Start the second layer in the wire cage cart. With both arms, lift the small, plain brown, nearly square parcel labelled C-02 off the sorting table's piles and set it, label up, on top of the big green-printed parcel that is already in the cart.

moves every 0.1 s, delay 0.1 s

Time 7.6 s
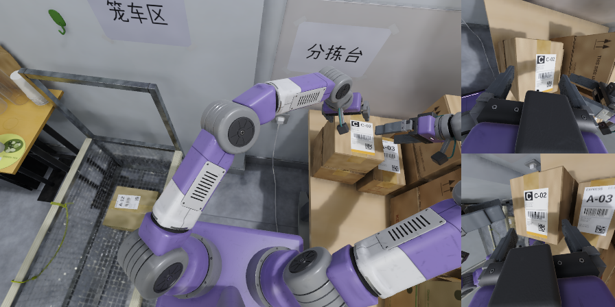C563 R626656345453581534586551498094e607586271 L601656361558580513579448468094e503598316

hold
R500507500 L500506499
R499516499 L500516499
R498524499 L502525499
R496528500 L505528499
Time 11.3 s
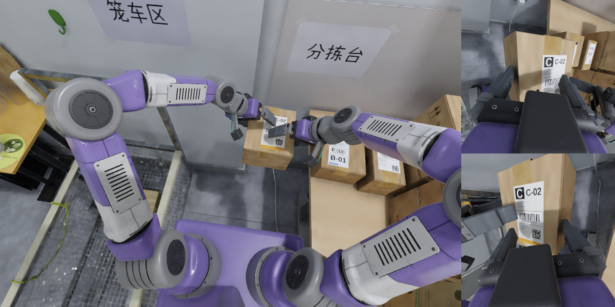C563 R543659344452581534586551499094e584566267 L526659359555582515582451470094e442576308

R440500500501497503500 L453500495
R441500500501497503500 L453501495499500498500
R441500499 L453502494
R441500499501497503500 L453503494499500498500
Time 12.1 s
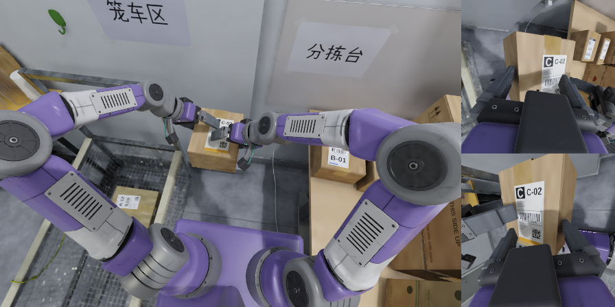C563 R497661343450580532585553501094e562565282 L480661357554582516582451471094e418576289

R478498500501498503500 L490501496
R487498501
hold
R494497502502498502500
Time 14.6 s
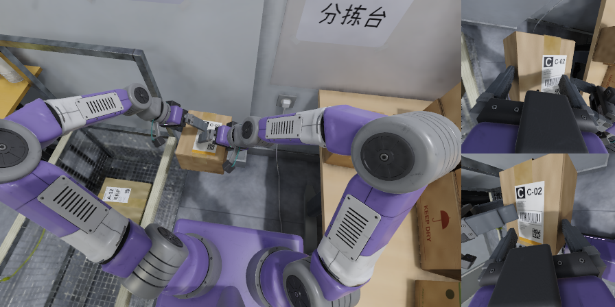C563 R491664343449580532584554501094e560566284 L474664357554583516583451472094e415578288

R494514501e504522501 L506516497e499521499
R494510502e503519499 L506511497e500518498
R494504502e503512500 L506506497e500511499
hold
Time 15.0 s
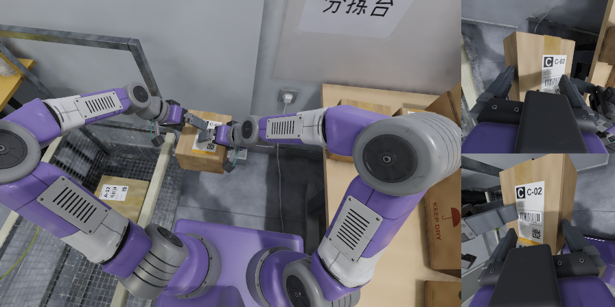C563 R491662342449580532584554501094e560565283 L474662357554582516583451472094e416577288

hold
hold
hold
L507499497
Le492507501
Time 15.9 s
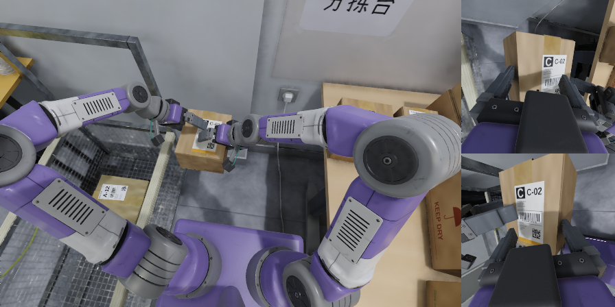C563 R491662343449580532584553501094e560565283 L474662357554583516583451472094e412580288

Re508505506
hold
Re510506507
hold
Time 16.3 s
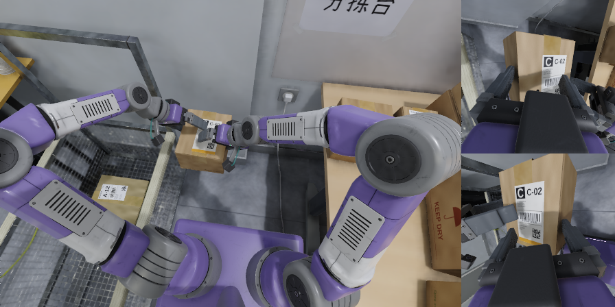C563 R491662343449580532585553501094e561566284 L474662357554583516583451472094e410581288

Re510506507
hold
R490498501e505506507 L502500497
R480498499 L493500495
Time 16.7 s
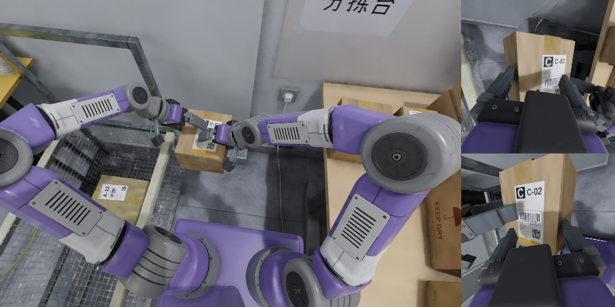C563 R491662342449580532585553501094e563567285 L474662357554583516583451472094e410581288

R469499497 L481501493
R457500495 L470502492
R449502494 L462504490499500498500
R444503493 L457506489
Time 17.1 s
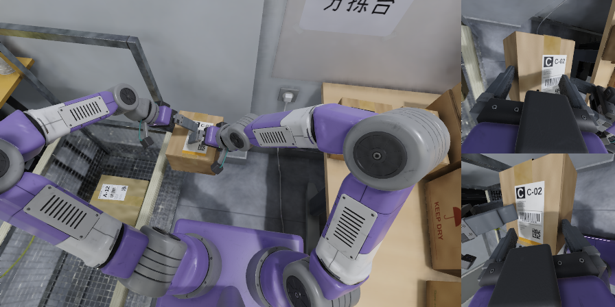C563 R481663341449580532585553501094e555566286 L464663355554583516583451472094e407582283

R442504492 L455507488499500499500e483511481
R441506492502498503500 L454509488
R441507492 L454510488499500499500
R442507492 L455511488
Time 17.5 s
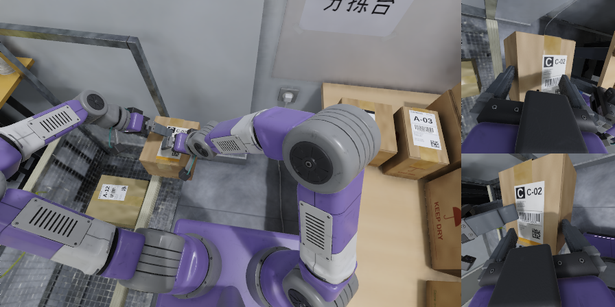C563 R460666337449580532585553502094e534568286 L443666352553583517584453472094e401585275

R442508491502498504500 L455512488499500499500
R442509491 L455514488
R442510490 L455515487499500499500
R443510490 L456515487
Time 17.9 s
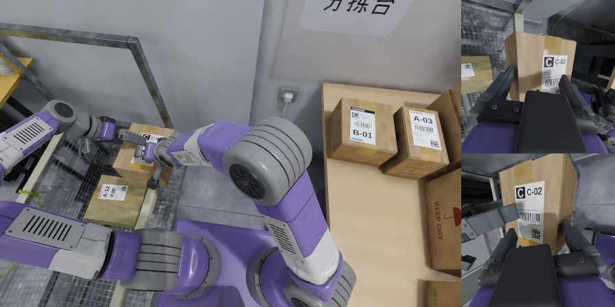C563 R438671333448579532584554502094e514574284 L421671348551584517585454473094e396591270

R443511489501499504500 L457516486500500499500e486522492
R444512489 L457517486499500500500e487523492
R445513489 L458519486499500500500
R447515489502498504500 L460522486499500500500
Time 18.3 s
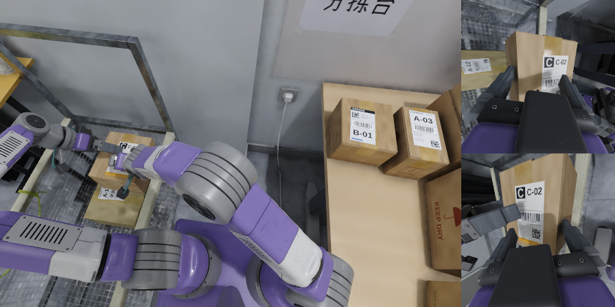C563 R416678329448579532584554502094e497584279 L399678343549586518586457473094e391599266

R451519490 L464526487
R459525493501498504500 L472532490498500498500
R468531497500498504500 L481539493497500498500
R478535500500498504500 L491543496497500497500
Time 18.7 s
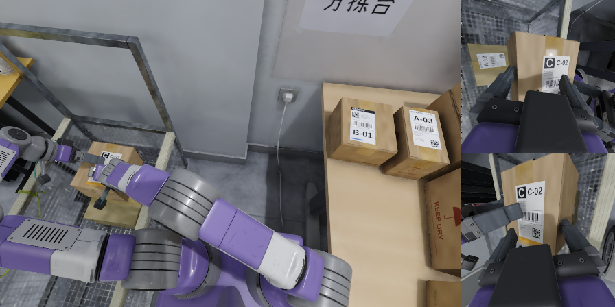C563 R398688324447579531584555502094e484599276 L382689339546587518587459474094e387609267

R484536501500498504500 L497543497497500497500
R488535502499498505500 L501542498497501497500
R490534502499499505500 L502542498496501497500
R490533502499499504500 L503541498496501497500e499535513
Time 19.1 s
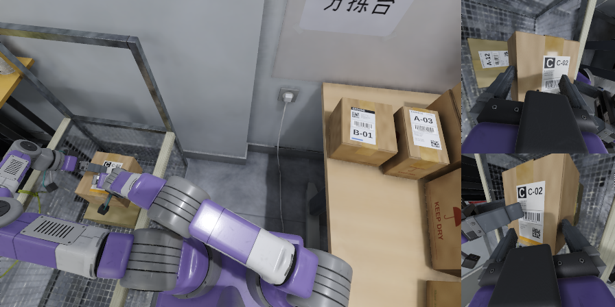C563 R393707324446579528583556501094e478617280 L376710338547587515587457475094e384626273

R491532502499499503500 L503539498496501497500e500534513
R492530503498499504500 L504537498496500497500e503532513
R492528502498499504500 L504535498495500497500e505532516
R492525502498499503500e506536512 L503532498494501498500
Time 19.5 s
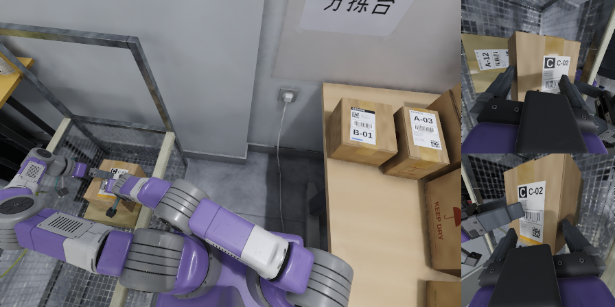C563 R392721323445580525582557499094e478628283 L375725338548587512587456477094e384637277

R492523503497499503500e508536511 L503529499494501498500
R494520504497500503500 L504525499495500498500
R495516503497500503500 L504522499495500498500
R495514502 L504519499496501498500
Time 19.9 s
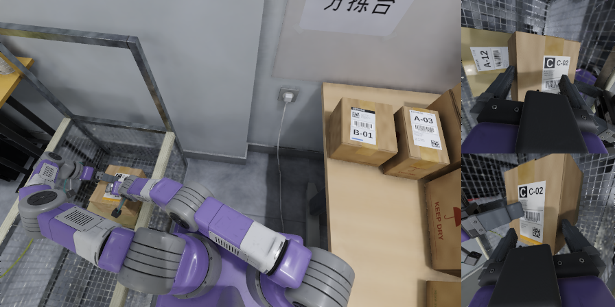C563 R391732323445581520582557495094e480642286 L374737338548588506587454480094e388648284

R496511503499500503500 L504515500497501498500
R496508502499499503500 L503511499
R497505501 L503508498498500499500
R498502498499500502500 L504506496497500500500
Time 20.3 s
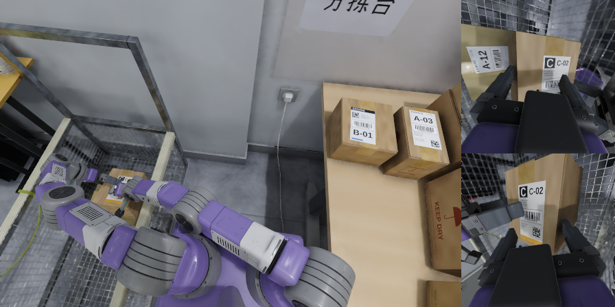C563 R391739323444581517582557493094e482652286 L374744338548588502586453481094e392657290

R498501495497500501500 L504505493497500500500
R499500494497500500500 L504504492498500500500
R499500494497500500500 L504504492498500501500
R499499493497500500500 L503503492
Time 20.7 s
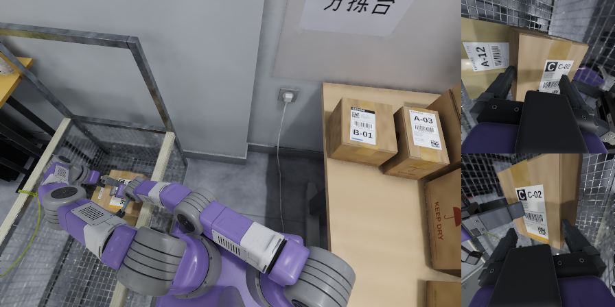C563 R392740321445582514582556491094e482653286 L375747335547588500587454482094e392657289

R500501494497500500500 L502503493498500501500
R501502494497500499500 L500504494
R501502495 L500503495499500501500
R501501496498500500500 L500503496499500501500
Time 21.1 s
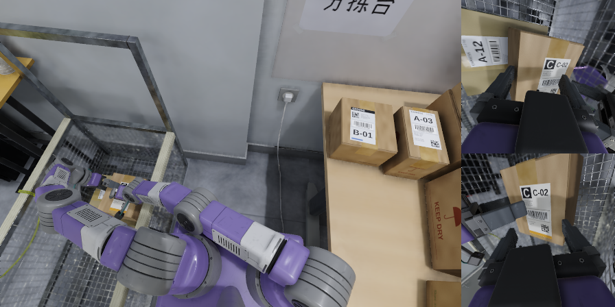C563 R392741319446583510582555488094e482653286 L375748333545589498588455483094e391655287

R501500497 L499502497
R500500499499500499500 L498501499
L497500500
R500501499 L498500500500500501500
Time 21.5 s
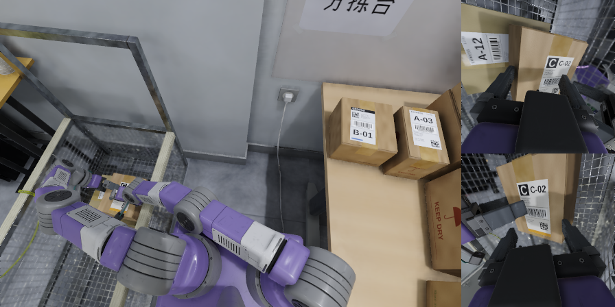C563 R392741318446584509583554487094e482654286 L374749332544590497588456484094e391656287

hold
hold
hold
hold
Le501498504
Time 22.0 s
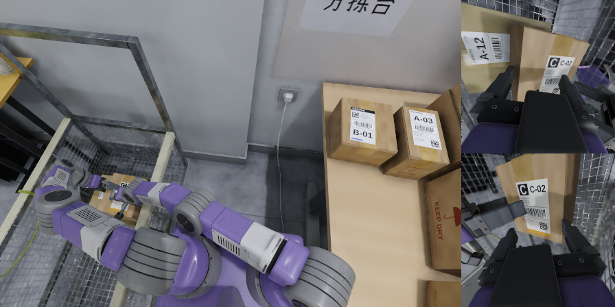C563 R392741317447584509583554487094e482653286 L374749331543590497589457484094e390655287

Le501496507
Le501494509
L500500500e502493509
Le502495509
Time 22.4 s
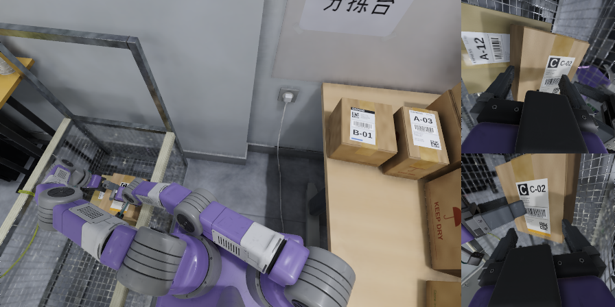C563 R392741317447584509583554487094e482654286 L374749331544590497589457484094e391653289

R500495500 L499496501e502492507
R500486500 L497488504501500501500
R502473501 L496482505501500504500
R505462502 L497481505502499507500
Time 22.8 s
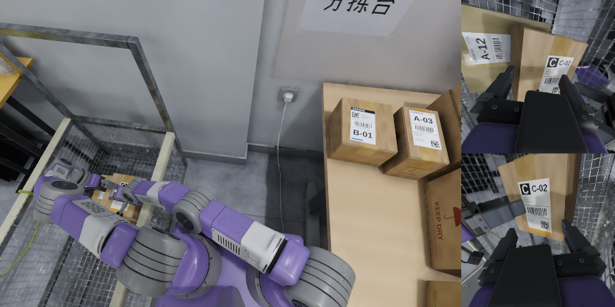C563 R392737317446584509583554487094e481645288 L373746333542591498589458483094e391646291

R509454504 L500484502504499509500
R515451504e514443515 L505490498504499510500
R523452505 L510494495504499511500
R531456507 L515497495505499512500
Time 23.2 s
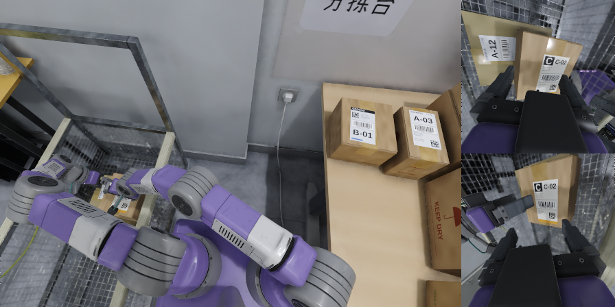C563 R396720319446584509583554487094e484627292 L374741333531595502594470483094e389633289

R537462510 L518497493505499513500
R543470512 L521498492505499514500
R547477513 L521499492505499515500
R550483513 L522499493506499515500
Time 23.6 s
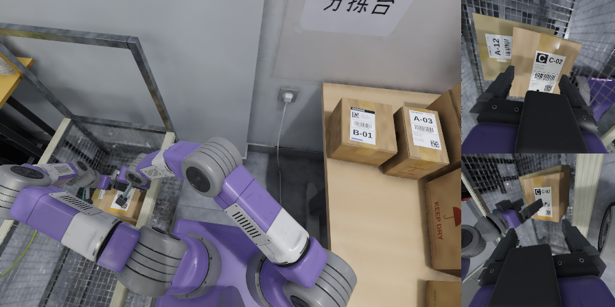C563 R414702323446584509583555487094e501601300 L382739329509599511598493483094e393614292

R552489513 L521499495507499515500
R553493514 L520499495507498515500
R551495514 L517498495506498516500
R547497513 L513497496505499515500
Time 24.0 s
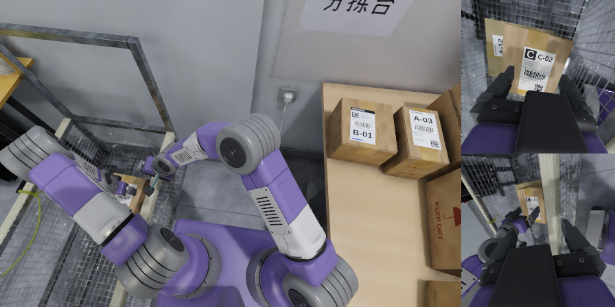C563 R434697328446584509583554487094e514594305 L390739327489598519598513486094e406608308

R540498510 L510497497504499513500
R530499508 L507499498503499509500
R519500505 L505500499502500506500
R508500502
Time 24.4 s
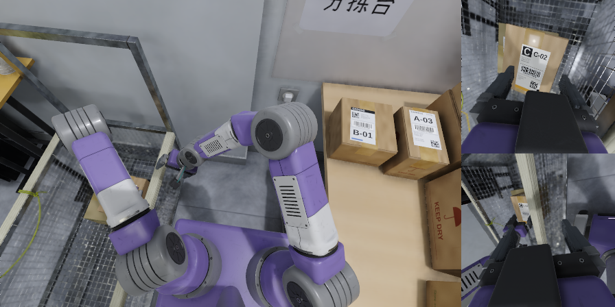C563 R451696332446584509583554487094e529591309 L395738325471592525594532489094e422611322

L500500500500500501500
R500500500
hold
L500503499
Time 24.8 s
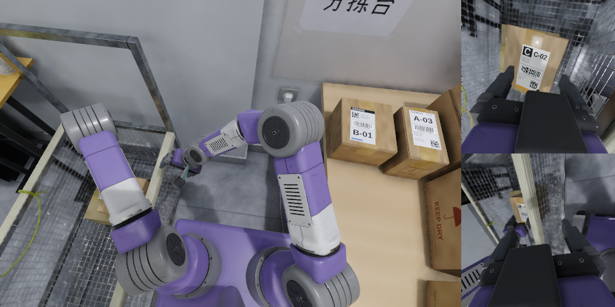C563 R453696333446584509583554487094e532591309 L395738325468591526593535489094e424611324

L499511497
L498520497
L496525498
L493523499
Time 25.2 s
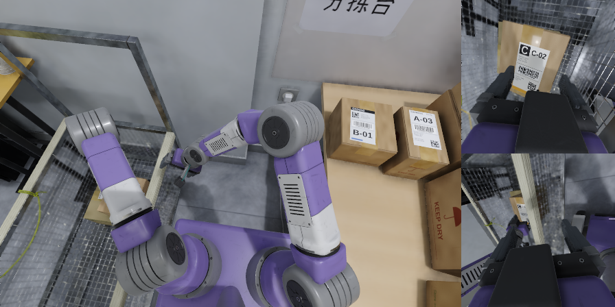C563 R453696333447584509583554487094e532591309 L395744324469591526593535489094e423616324

L490516501
L487508502
L481502503500499500500
L474500504
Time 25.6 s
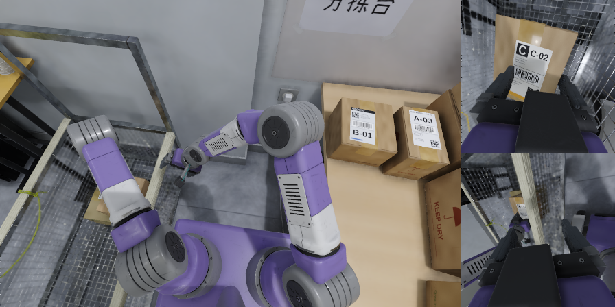C563 R453696333446584509583554487094e531591309 L389750325469592526593534489094e419623323

L471499504500498501500
L474498504
L477498505500498501500
L480499504
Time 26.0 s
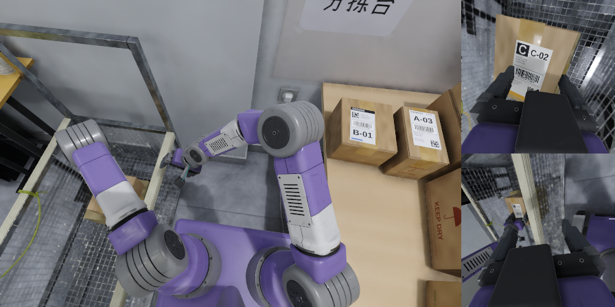C563 R453696333446584509583554487094e532591309 L378750327468591525593535491094e414623320

L483499503
L487499501500499500500
hold
hold
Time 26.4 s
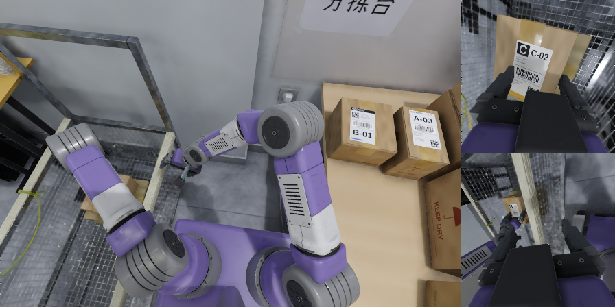C563 R453696333446584509583554487094e532591309 L373749328468591524593535493094e411623318

hold
L503492500
L505482500
R500500500 L505470500
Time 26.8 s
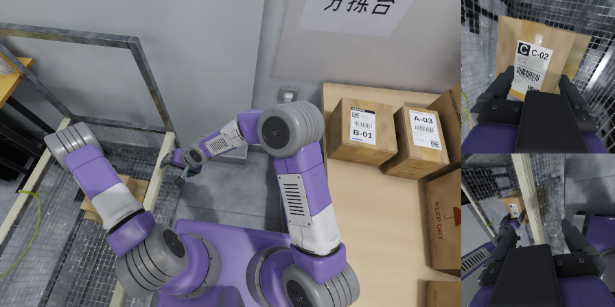C563 R454696333447584509583554487094e532591309 L374747328468591525593535493094e411622317

L502463500
L502457502
L502454503500500499500
L502457505499500498500
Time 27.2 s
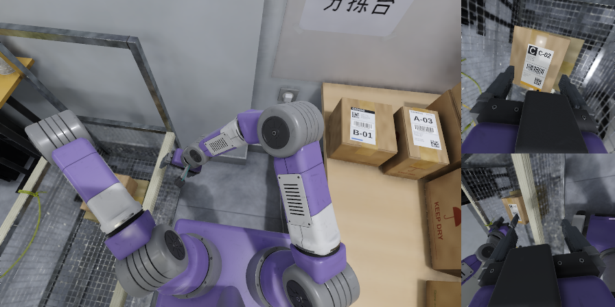C563 R453696333447584509583554487094e532591309 L375730328468591525593535493094e414607314

L502464505
L501473505
L501482504500500499500
L500491502
